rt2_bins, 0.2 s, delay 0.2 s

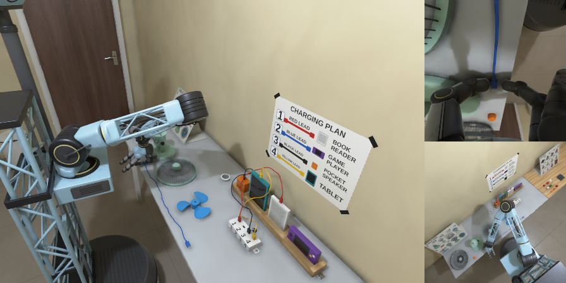R 359 319 5, -4 31 -95, -100 -4 3, 21, tips 0 -22 158, 30 123 159, 0 22 161, -30 125 157. Base. Camera 206 -1011 940, 36 78 -52, 91 -41 2

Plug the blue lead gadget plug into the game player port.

0 128 128 128 128 128 128 231 128 135 125 128 128 128 128 121 125 128 128 128 128 128 128
